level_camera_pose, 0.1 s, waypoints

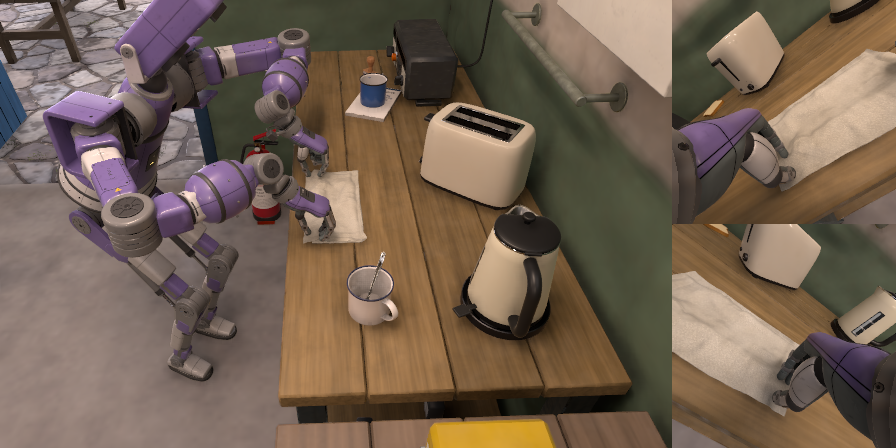R -64 805 897, 0 100 0, 100 0 3, 17, tips 15 31 124, 21 62 125, 4 63 125, -13 63 122. L -73 804 1138, -2 100 -1, -100 -2 -2, 7, tips 15 -31 124, 15 -62 125, 6 -43 74, -10 -40 66. Camera 1691, -1 66 75, 100 2 0
R484701474500600500600500503017t500500500i500500500m500500500r500500500 L482701535498600499400498498007t500500500i500500500m500500500r500500500

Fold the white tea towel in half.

R484702474499600500600501503017r500501500 L482702535498600499400498497007i500499500r500500499
